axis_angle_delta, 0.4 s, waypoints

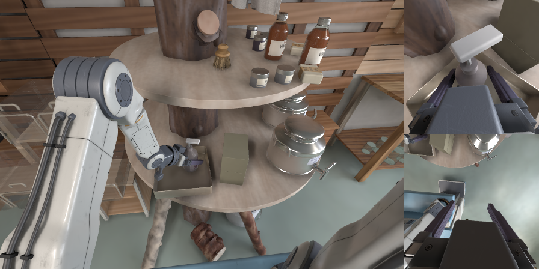R 461 -398 522, 0 0 -100, 0 -100 0, 80. L 770 -21 56, 53 -51 -67, -70 -72 0, 76. Camera 244 -8 637, 75 -8 -66, -10 -99 0

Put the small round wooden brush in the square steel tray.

right position: 0.0 0.0 0.0
left position: -0.9 0.8 1.0; rotation: -0.98 0.21 0.06 0.5; gripper: 7.6
